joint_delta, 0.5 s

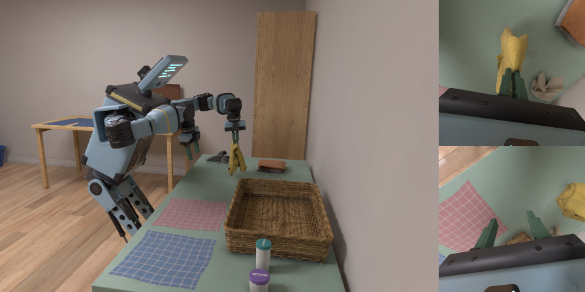R joints 122 65 -84 123 -80 82 -104, 434 -247 209, 14 24 -96, 27 92 27, 58. L joints 125 5 -93 61 96 -90 -21, 603 13 206, 9 0 -100, 97 23 8, 4. Torso joints 421. Base. Camera 785 -1638 622, -16 95 -25, 99 17 1

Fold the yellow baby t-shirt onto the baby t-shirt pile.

R501501501503500500502500 L501502500506500500505496 B573516499
